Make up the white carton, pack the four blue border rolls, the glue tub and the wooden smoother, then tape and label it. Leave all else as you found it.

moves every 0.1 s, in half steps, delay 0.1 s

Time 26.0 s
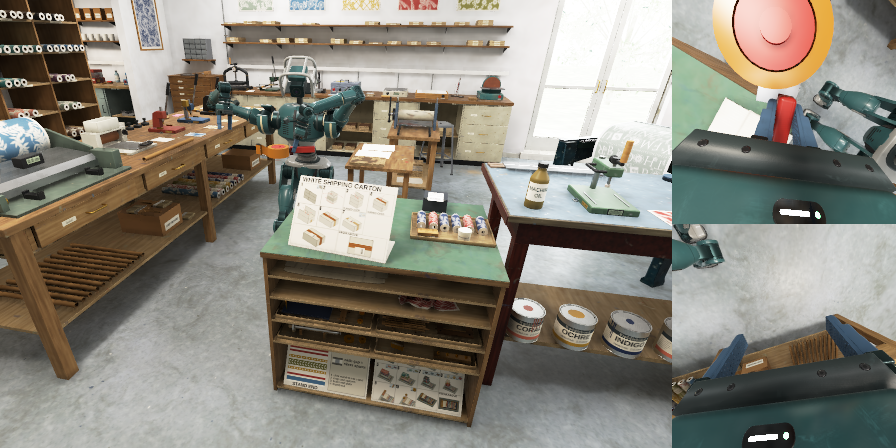C526 R346619778496597478482478404110e314594850 L445638736467594495484500599022e527571777

B500540500
B500540500
B500539500
B499538501
B499538501
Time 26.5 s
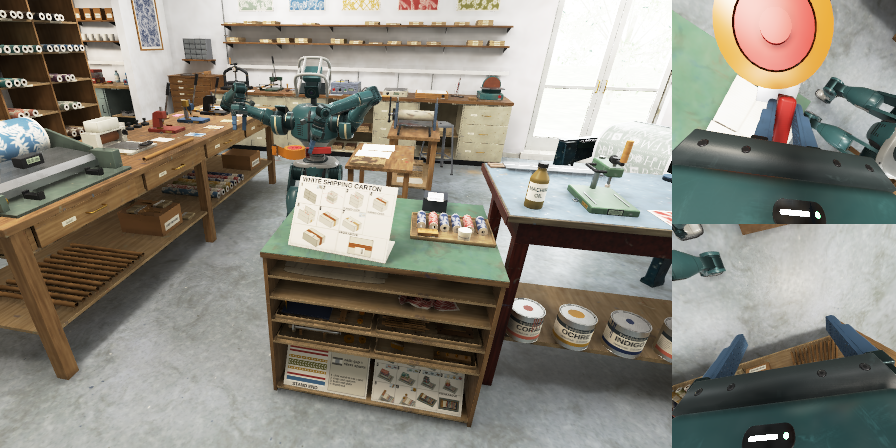C526 R368619774496597478482478404110e336594846 L466638732467594495484500599022e548571773

B500537500
B500536500
L500498500 B500535500
B500534500
B499533500
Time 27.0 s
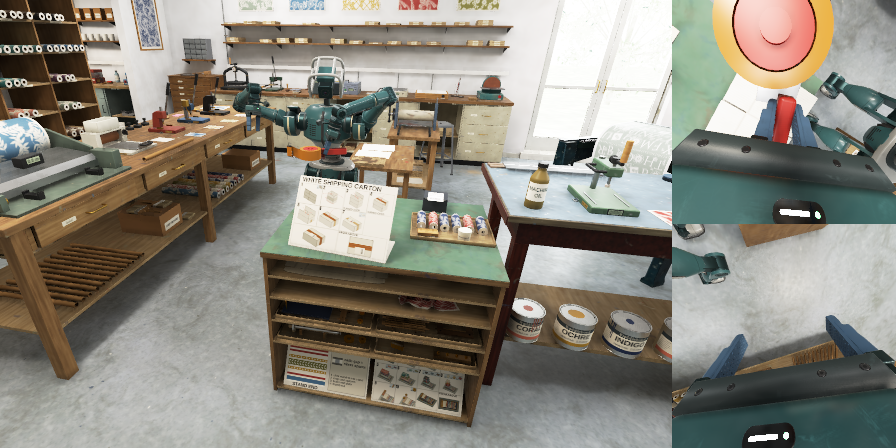C526 R387619770496597478482478404110e355594843 L486638729467594495484500599022e568571770

B499531501
B500529501
B500527500
B500526500
B500524500
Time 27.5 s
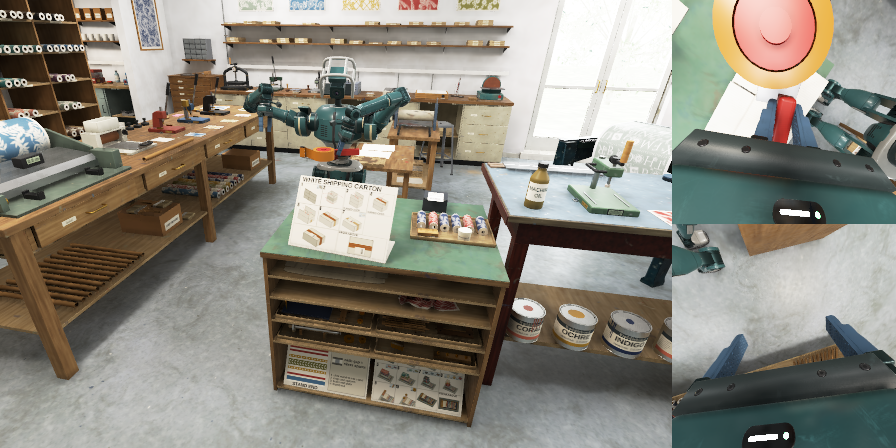C526 R403619767496597478482478404110e371594840 L502638726467594495484500599022e584571767

B500522500
B500519500
B500517500
B499515500
B499512500
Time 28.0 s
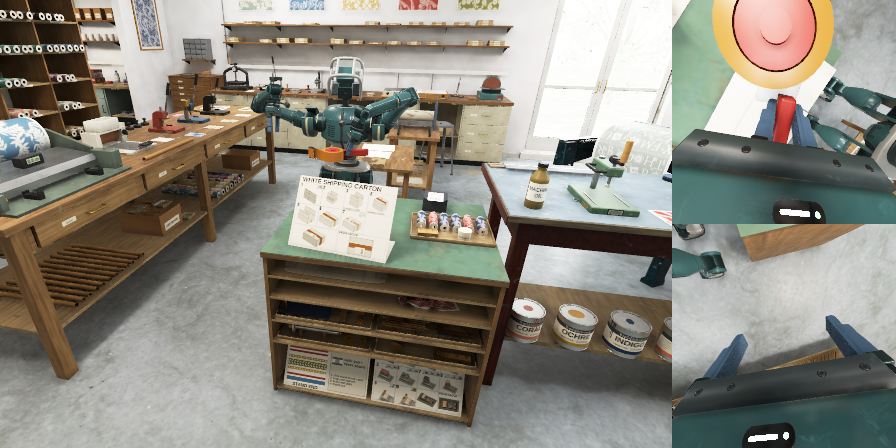C526 R414619766496598478482478404110e381594838 L512638725467594495484500599022e594571765

B500510500
B500507500
B500505500
hold
hold
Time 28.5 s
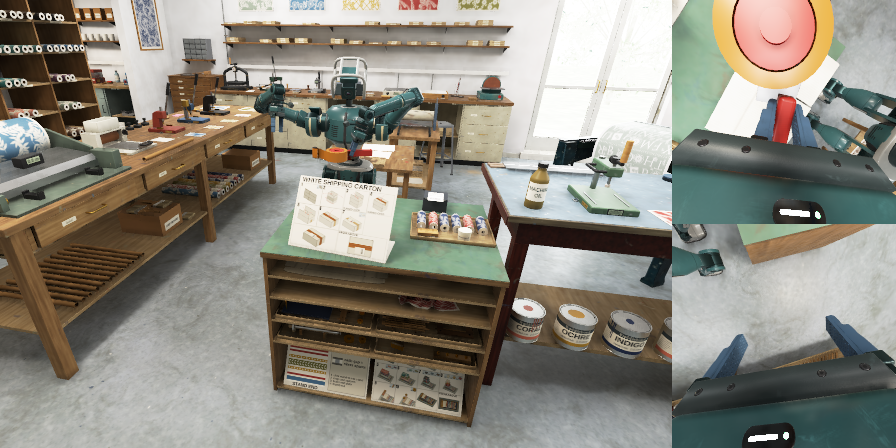C526 R417619765496597478482478404110e385594837 L516638724467594495484500599022e598571765

hold
L525514465498488501500e515520490
R507502502 L551530430498478501500e527542479
R539522503 L563538417500474503500e532556476
R572540507 L563538417500474503500e526550481
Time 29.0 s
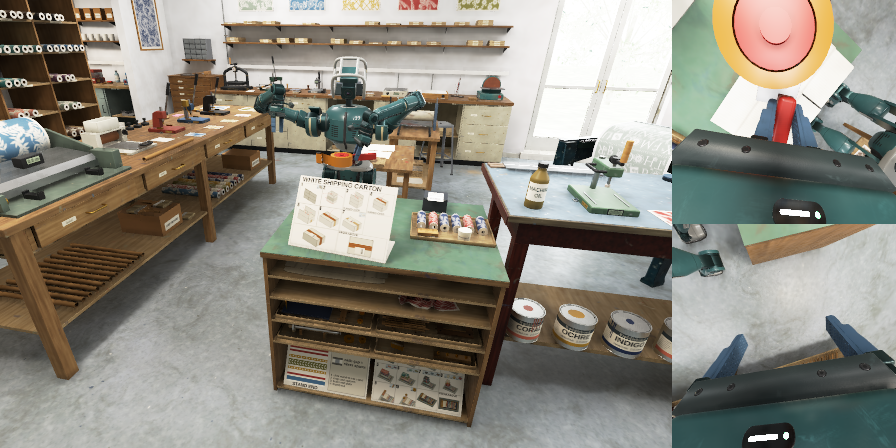C526 R421621766496597478482478404110e385594837 L524644712468594490471500596022e602579761

R586548511 L560536420498474504500e518546482
R588550511 L559536418497474503500e516546481
R587550510 L560536420498474501500e508540482
R587548510 L560536420498474501500
R588550511 L560536417497474503500
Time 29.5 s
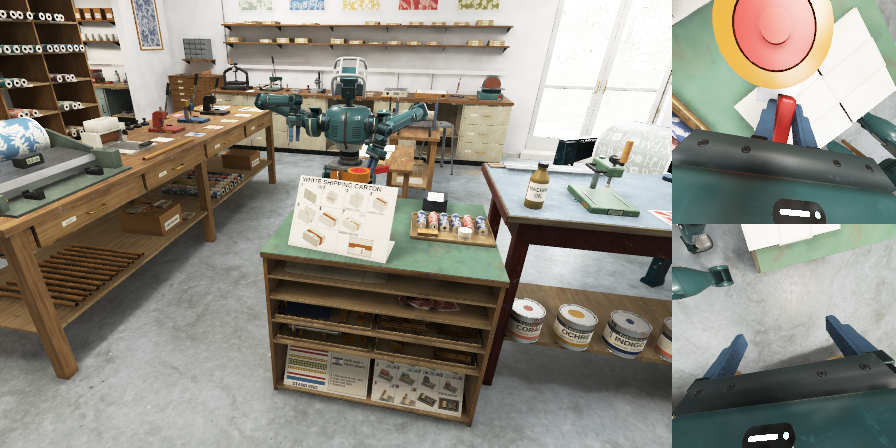C526 R445634769495598478482478404110e389586828 L542655689471594483448499585022e605590756

R590550510 L559536418496474501500
R590548510e548452433 L554538425497476500500e486544478
R590548510499500498500e561450427 L552544429498480501500e482552476
R587548510 L550554436497484503500e479550476
R589548508 L544564444496486501500e475552477
